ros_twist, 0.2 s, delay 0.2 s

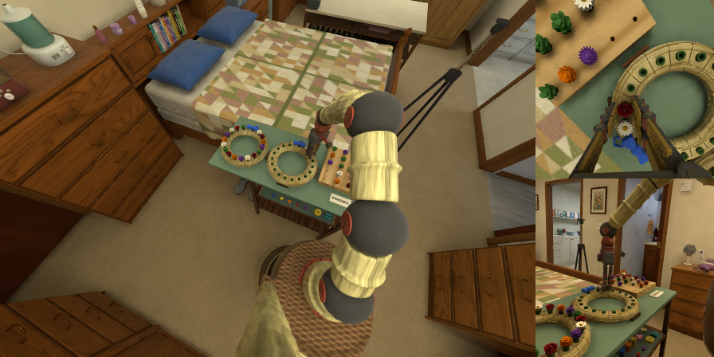R 675 118 863, -1 0 -100, -72 69 0, 29. Base. Camera 40 210 1717, 43 12 -90, 26 -97 0

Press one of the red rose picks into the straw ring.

twist: {linear: {x: 0.000, y: 0.000, z: 0.000}, angular: {x: 0.00, y: 0.00, z: 0.00}}
gripper: {position: 0.042}
cmd_vel: {linear: {x: 0.000, y: 0.000}, angular: {z: 0.00}}
